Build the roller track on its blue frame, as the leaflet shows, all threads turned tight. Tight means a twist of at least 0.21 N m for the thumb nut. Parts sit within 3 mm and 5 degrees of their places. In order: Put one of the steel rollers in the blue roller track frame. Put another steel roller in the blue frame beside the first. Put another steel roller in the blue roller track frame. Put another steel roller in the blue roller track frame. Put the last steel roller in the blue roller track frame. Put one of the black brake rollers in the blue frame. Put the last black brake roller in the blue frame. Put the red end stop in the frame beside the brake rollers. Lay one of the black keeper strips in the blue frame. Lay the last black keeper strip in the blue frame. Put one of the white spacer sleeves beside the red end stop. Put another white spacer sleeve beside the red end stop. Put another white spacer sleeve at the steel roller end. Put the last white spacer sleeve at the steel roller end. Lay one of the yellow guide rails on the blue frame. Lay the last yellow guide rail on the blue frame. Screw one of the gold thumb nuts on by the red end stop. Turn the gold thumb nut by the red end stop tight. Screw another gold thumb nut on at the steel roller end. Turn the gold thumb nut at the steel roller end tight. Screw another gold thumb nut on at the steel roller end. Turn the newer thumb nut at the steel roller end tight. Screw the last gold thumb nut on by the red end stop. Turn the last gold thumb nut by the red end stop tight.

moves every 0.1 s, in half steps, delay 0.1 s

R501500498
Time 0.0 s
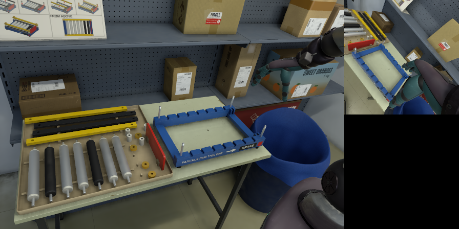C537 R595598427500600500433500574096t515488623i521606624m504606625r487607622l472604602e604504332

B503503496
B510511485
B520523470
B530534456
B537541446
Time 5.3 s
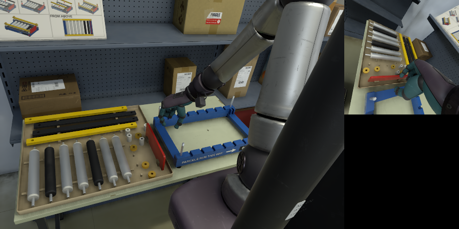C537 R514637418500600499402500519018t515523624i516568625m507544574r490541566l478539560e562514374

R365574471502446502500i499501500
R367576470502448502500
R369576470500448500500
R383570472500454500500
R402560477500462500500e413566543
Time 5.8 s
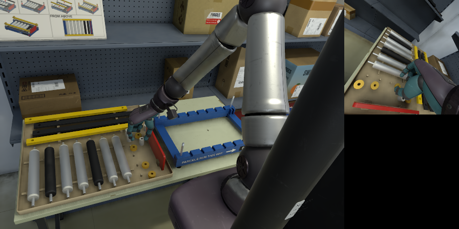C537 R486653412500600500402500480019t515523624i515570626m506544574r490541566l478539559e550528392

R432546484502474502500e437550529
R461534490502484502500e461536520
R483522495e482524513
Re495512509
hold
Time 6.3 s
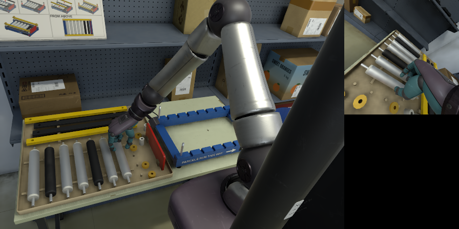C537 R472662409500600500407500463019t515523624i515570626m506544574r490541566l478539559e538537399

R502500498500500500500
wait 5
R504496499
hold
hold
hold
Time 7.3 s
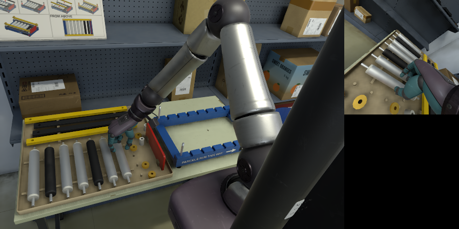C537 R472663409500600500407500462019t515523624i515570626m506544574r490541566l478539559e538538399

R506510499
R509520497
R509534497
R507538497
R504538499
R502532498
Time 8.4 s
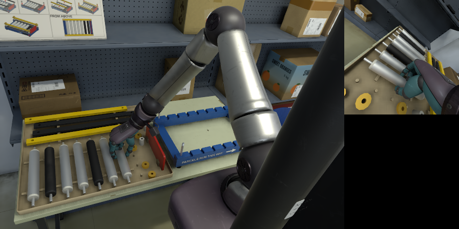C537 R473672409500600500407500462016t515526625i515570626m506544574r490541566l478539559e538544404

Rt501513497i502484496m500500498r500500498l501501498
Rt502522493i503475492m500500497r500500497
R502496500t502525491i504473490m500500497l501501497
R504482501i504473490m500500497r500500497
R504460501m500500497r500500497l500500498
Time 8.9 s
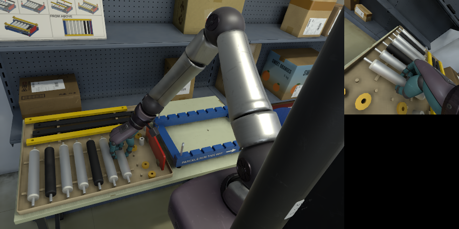C537 R473672409500600500407500462013t515528624i515568625m506544572r490541564l479539557e538545404

R504426499m500500497r500500497l500500498
R508398501t503525492m500500497r500500497l500500498
R525376508e519410426
R546370519m500500497r500501497l500501498e532410422
R574382531e545420428
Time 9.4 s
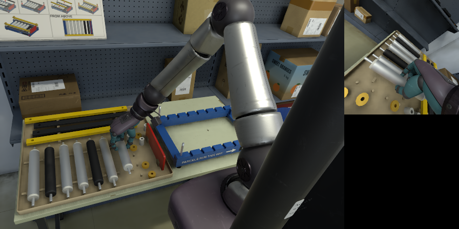C537 R474659409500600500407500462013t515528624i515568625m506544567r490540560l479540554e540535397

R599400543t502525491i505474491m500500497r500501497l500501498e553438441
R618424552
R629444558
R634462561m500501499r499501499l500501499
R638476563
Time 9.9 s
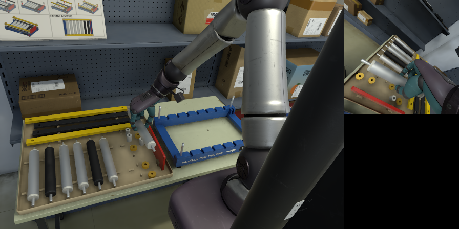C537 R491641417500600500407500462013t514528624i518568626m506544564r490541557l478541552e550522386

R640488564
R640498564
R640506562t504525491r500501500e545520523
R640512562e544526529
R640516562500498500500t505525491
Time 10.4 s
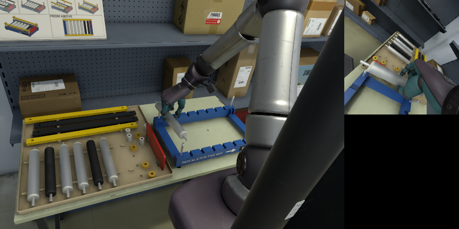C537 R518639430500600500407500462013t514528624i518568626m506545563r490542556l478542551e561523387

R638520561
R638524561
R638528561
R636534561
R634538561
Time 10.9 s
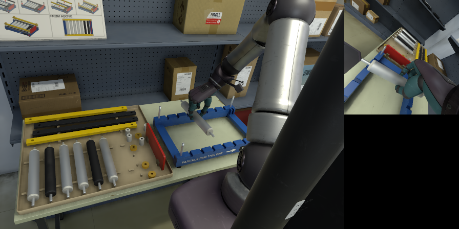C537 R544643442499600500408499462013t516528624i518568626m506545563r490543556l478542551e571530394

R629542558e547570548
R620546552t505525491
R595548541
R568548529
R538540516
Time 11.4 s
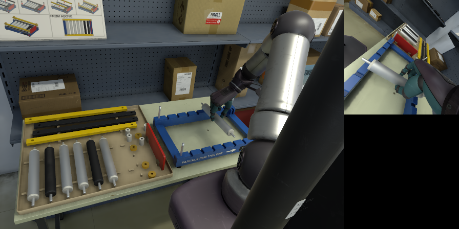C537 R568651454499600500408499462014t517528624i518568626m506545563r490543556l478542551e581542403

R519530507
hold
hold
hold
hold
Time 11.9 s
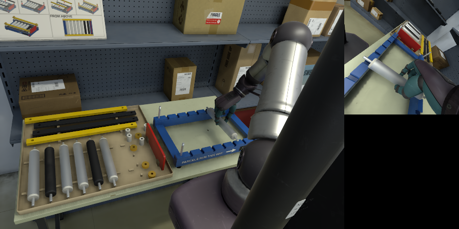C537 R573657456500600500408499462014t518528624i518568626m506545563r490543556l478542551e583548405

R498498498
hold
R496498497
hold
R496498497
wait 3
R498506500504500501500
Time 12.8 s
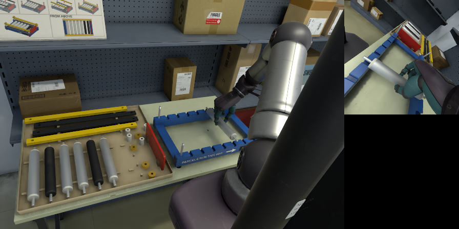C537 R572658456500600500408500462014t518528624i518568626m506545563r490543556l478542551e583548406

R496516501508500503500
R496522501
R498522502506500503500
R498522500
R498520500
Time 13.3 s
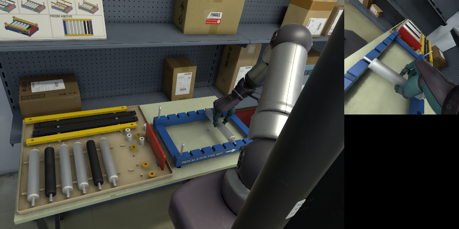C537 R572661457498600503408500462014t518528624i518568626m506545563r490543556l478542551e584550406

hold
hold
R500500498
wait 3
Rt502519494i501479493
Rt501506499i500493499
Rt500499500i500501500
Rt500497500i501503500
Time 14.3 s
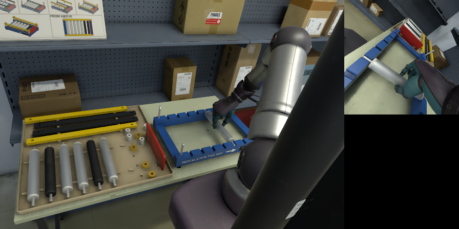C537 R572664457498600504408500462014t518527624i517569626m506545563r490543556l478542551e585551407

hold
R500494498
R498478498
R498460498t499498500i498499500m500499505r500500503l500500502
R496448497m500499507r500500504l501498505
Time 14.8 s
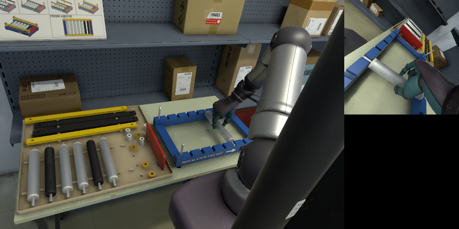C537 R572663457498600504408500462019t518524624i518572626m506545563r490543556l478542551e585551406

R493444495t498499500i497499500m500499507r500499504l500499503
R472454484m500500506r500496505l501498505
R448468472m500500504r500497504
R414480457t499500500r500499504l501499504
R387484446498500500500m500500502r500500502e449450478
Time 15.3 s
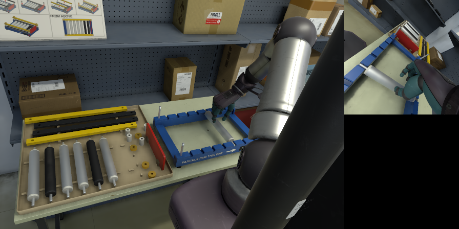C537 R569654455498600504408500462019t516523624i515571626m506543572r490540563l478539557e583544403

R370486438r500500502e441450477
R361488432r500500501
R357490430498500500500
R357492428
R357494428
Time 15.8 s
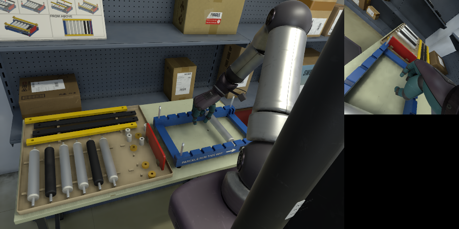C537 R545652444498600503408500462019t515523624i515571626m506543574r490540566l479539559e573535398

R357496430498500500500
R357496428e438478484
R357498430498502500500
R355500428
R357502430
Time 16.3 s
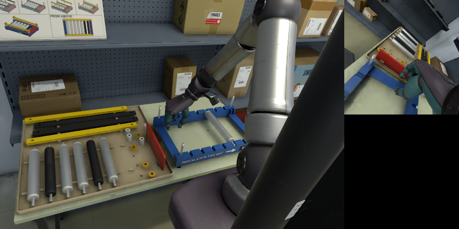C537 R517651431499600502408500462019t515523624i515571626m506543574r490540566l479539559e562529395

R357504430
R359506430498500500500
R357510430e423508499
R359514430
R359522430
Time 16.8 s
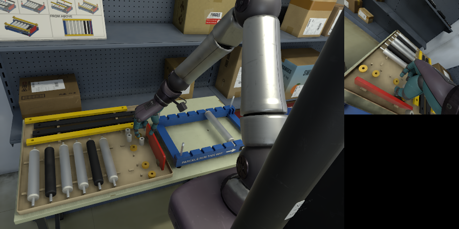C537 R490652418500600501407500462019t515523624i515571626m506543574r490540566l479539559e549529394

R366530433500502500500
R385542442
R412548454
R446544472
R472534484
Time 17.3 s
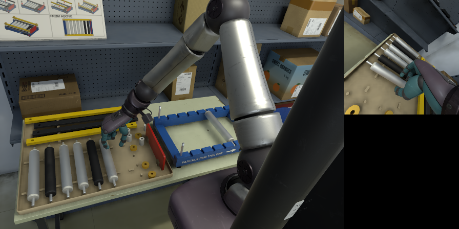C537 R465659406501600500407501463019t515523624i515571626m506543574r490540566l479539559e534535395

R489520492500500502500
hold
hold
hold
hold
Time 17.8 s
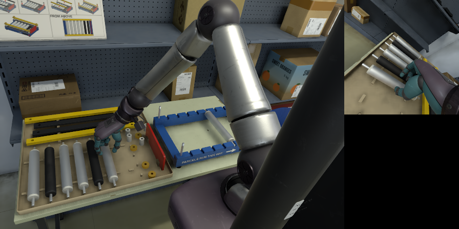C537 R462663404500600500407500463019t515523624i515571626m506543574r490540566l479539559e532539398

hold
hold
R504498501
R506498501
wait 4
R502510500
R502522500
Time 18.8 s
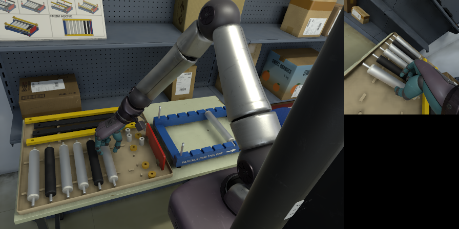C537 R462663404500600500407500463019t515523624i515571626m506543574r490540566l479539559e532539398

R502532500e488526514
R502536500e487530516
R502536498e489528517
R502530498e493528517
R502522498e496520512
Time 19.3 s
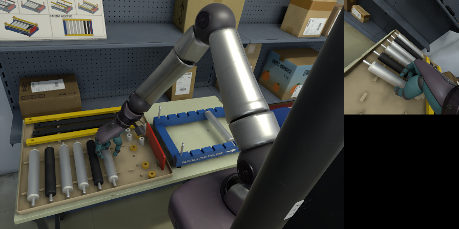C537 R462669404500600500407500463019t515523624i515571626m506543574r490540566l479539559e531543401

R502512500t500505500i500493499e499514508
R502506500i500498499e499508504
Re499506504
R504502501i500495499
Rt501512497i502484497m500500498r500501498l500500499
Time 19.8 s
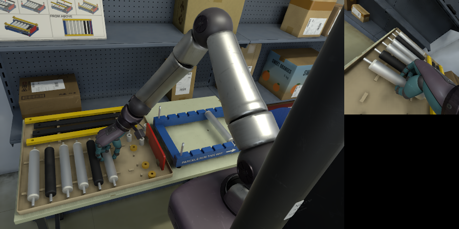C537 R462672404500600500407500463016t515526624i515570625m506543574r490540566l479539559e530546402

Rt502521494i504475493m500500497r500500497l501500497
R502498500t502524492i504473491m500500497r500500497
R502484498t502524492m500500497r500500497
R504464499m500500497r500500497l501500498
R506430501m500500497l500500498
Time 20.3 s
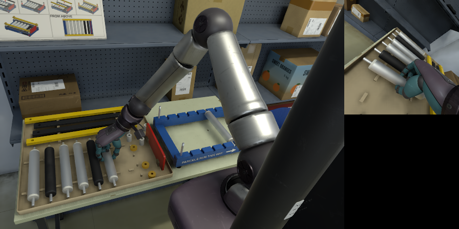C537 R462672404500600500407500463013t515528624i515568625m506543571r490540562l479539556e531546402

R510398503m500500497r500500497l500500498
R530380513m500500497l500500498
R555378523
R583392537m500500497r500501498l500501498
R604410546e560438452
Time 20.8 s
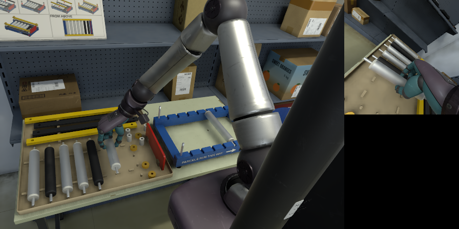C537 R465655406500600500407500463013t515527624i515568625m506543566r490540559l479539553e535532393

R619430554
R627446558498498498500m500501498r500501499l500501499
R632458560
R636468563
R638478563m500501500r499501499l500501499
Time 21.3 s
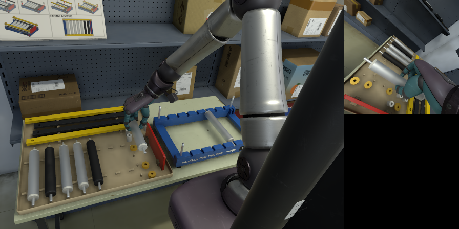C537 R487641416500600500407500462014t515527624i515568625m506544563r490541557l478541552e548523386

R638484563
R638492563e549508511
R638498563e546514517
R638504563e545520523
R638508563500498500500e546524527
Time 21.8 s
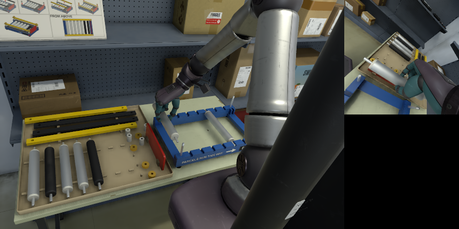C537 R510639428500600500407500462014t515527624i515568625m506545563r490542556l478542551e558523387

R638514561
R636518561
R636526561
R632532560
R627544558
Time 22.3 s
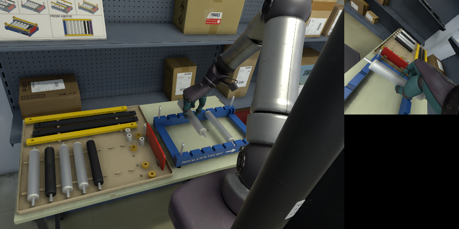C537 R536641440500600499408500461014t515527624i515568625m506545563r490542556l478542551e568528394

R616554552
R589564538
R561566525
R531554511e512544530
R514538504
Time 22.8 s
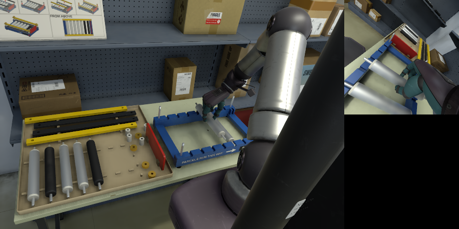C537 R559652451500600499408499461014t515527624i515568625m506545563r490542556l478542551e577540402

R504520501
hold
R500502498
hold
hold
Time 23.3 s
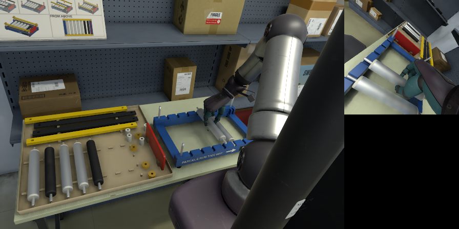C537 R561658452500600499408500461014t515527624i515568625m506545563r490542556l478542551e578544405

hold
hold
R498498498
R496496497
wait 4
R501508496502498500500
R501516496
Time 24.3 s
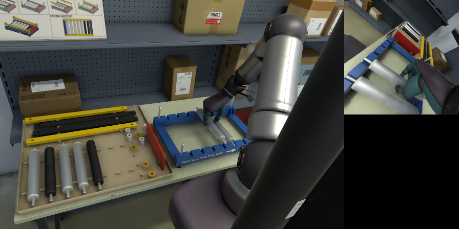C537 R560658452500600499408500461014t515527624i515568625m506545563r490542556l478542551e577544404

R501524494
R501522496
R501520496
R500518498
R500512498
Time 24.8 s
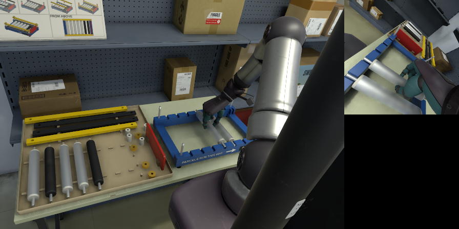C537 R560662451500600500408500461014t515527624i515568625m506545563r490542556l478542551e578546406

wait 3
Rt501519494i503480494r500501500
Rt500507499i501493499
Rt500499500i500501500r500499500
Rt500497500i500503500r500499500
Rt500497500i500503500
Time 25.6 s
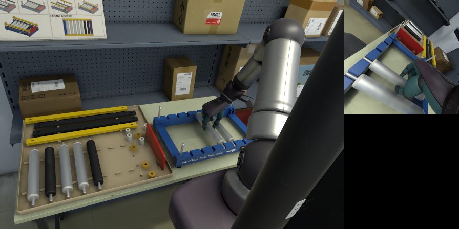C537 R560663451500600500408500461017t515526625i515570626m506545563r490542556l478542551e578547406

R500494498
R500480498t500498500m500500501r500500501l500500501
R498462498i500499500m500499505r500500503l500498504
R498448498m500500506r500499503l500499503
R493446495t500501500m500500506r500499507l501499504
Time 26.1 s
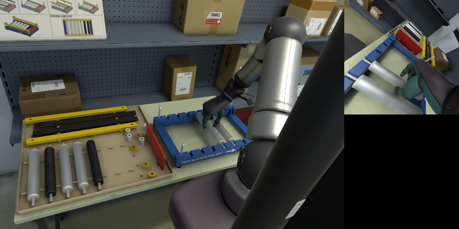C537 R560660451500600500408500461020t515523624i515571626m506544566r490542558l478541553e578546405

R474454486t500501500m500499506
R447468474l501498504
R413480459m500499504r500500502e458462482
R387486446r500500502l501499503
R370488438
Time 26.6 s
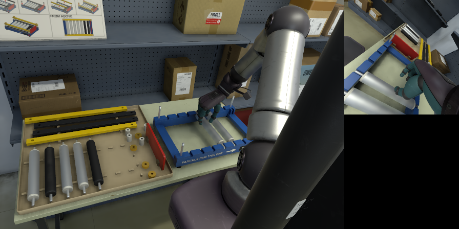C537 R554653448500600500408500461019t515523624i515571626m506543573r490540564l478539558e575539401

R360488434
R359490432l500500501
R357492430
R357494430e440476481
R357496430e438482483
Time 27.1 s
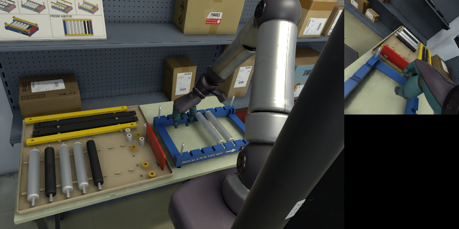C537 R525652435500600500408500461018t515523624i515571626m507543574r490540566l479539560e565532397

R357496432500502500500e436486484
R357496432e437490486
R357498432e435494488
R357500430e435500490
R357502430e430504492
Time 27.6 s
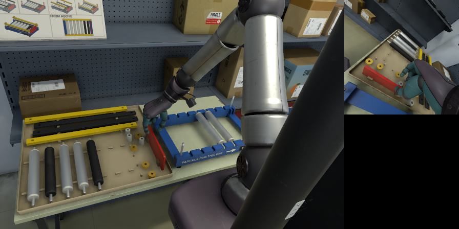C537 R498651422501600500408501461018t515523624i515571626m507543574r490540566l479539560e553529394

R359502430e429508491
R359504430e424512493
R359508432500502502500e420518492
R359512432
R359516432
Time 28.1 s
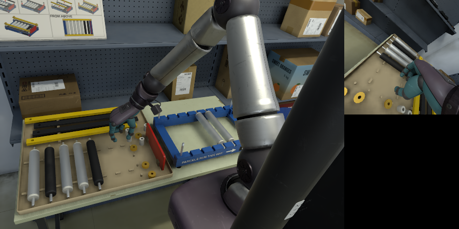C537 R470652409501600500408501462018t515523624i515571626m507543574r490540566l479539560e538530392

R361522432
R366528435
R385540444
R412546456
R446542472
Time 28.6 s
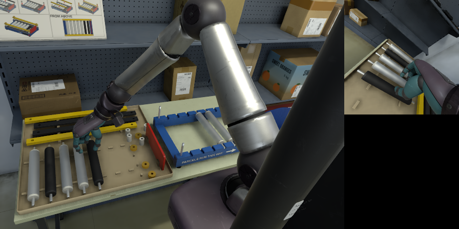C537 R445658397501600500407500462018t515523624i515571626m507543574r490540566l479539560e522537390

R472534486
hold
hold
R500502498
hold
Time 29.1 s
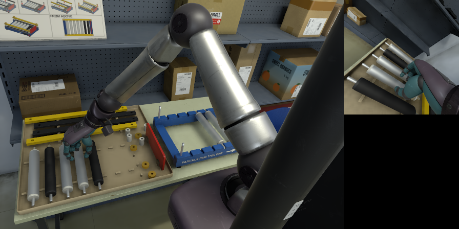C537 R439663395500600500407500462018t515523624i515571626m507543574r490540566l479539560e516543391

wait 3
R504498501
hold
hold
R504510501e494506501
R506520501
R504532501500502500500
R504536501
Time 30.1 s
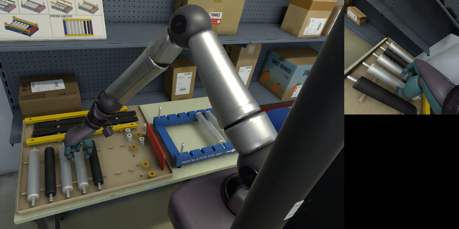C537 R440665395500600500407500462018t515523624i515571626m507543574r490540566l479539560e515544392

R502536500
R502530500
R502522498
Rt500505500i500494500
R504508501
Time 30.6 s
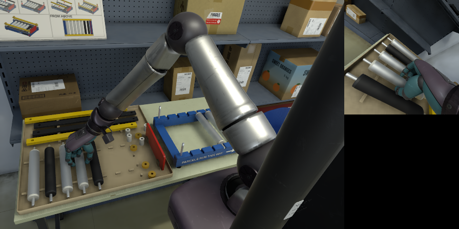C537 R440672395500600500407500463017t515525624i515571626m507543574r490540566l479539560e514548395

Rt500501500i500498500
Rt501509498i502490497m500500499r500500499l500500499
Rt501518495i503480494m500500497r500500497l501500497
Rt502525491i504473490
R502496498t502524492i504474491m500500497r500500497
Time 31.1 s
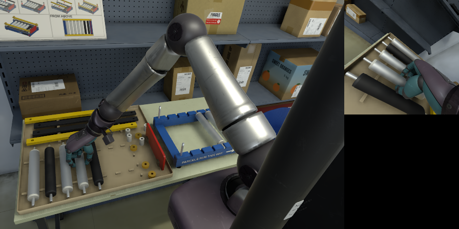C537 R440672395500600500407500463013t515528624i515569625m507543572r490540564l479539558e514549396

R502482498t502524492i504473491m500500497r500500497l501500497
R502464498m500500497
R502442498m500500497r500500497
R508430501m500500497r500501497l500500498
R527428510
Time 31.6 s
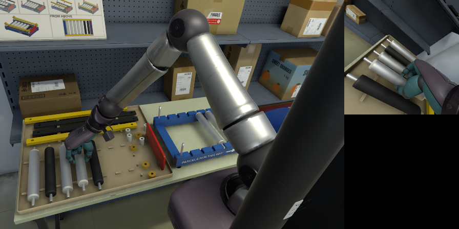C537 R440667395500600500407500463013t515528624i515568625m507543568r490540560l480539554e515546394

R551434522t502525491m500500497r500501497l500501498
R583438539e560446491
R608442549e574446493
R623444555500498500500m500501498r500501499l500501499
R631446558
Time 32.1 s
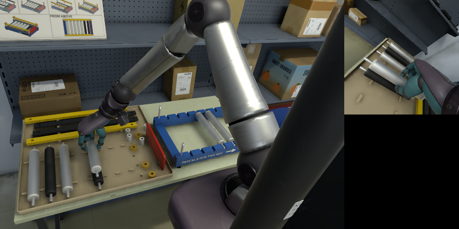C537 R452655401500600500407500463013t515528624i515568625m507543564r490541557l479540552e524536391

R635450559
R636454561m500501499r499501499l500501499
R638458561e574466489
R640462562e569470488
R640464564e565476488
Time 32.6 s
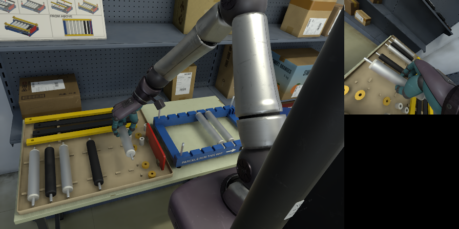C537 R477647413500600500407500462014t515528624i515568625m507545562r490543556l478541551e541527390

R640466562e562482491
R640470564e559488495
R640472564e555494498
R642478564
R640482564
